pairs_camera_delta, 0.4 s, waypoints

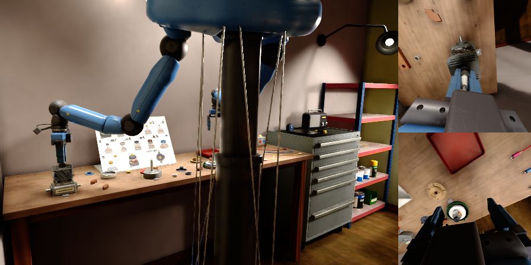R 114 -27 1825, -1 99 15, 97 -2 23, 94. L -600 119 1236, -1 99 15, 17 15 -97, 18. Base. Camera 464, 1 -99 -15

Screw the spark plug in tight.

R: position x=+0 y=+0 z=+0 | L: position x=+0 y=+0 z=+0 rotation rx=+0.0 ry=-0.7 rz=-0.2 grip=+10 | base forward=+0 left=+0 turn_left=+0.0
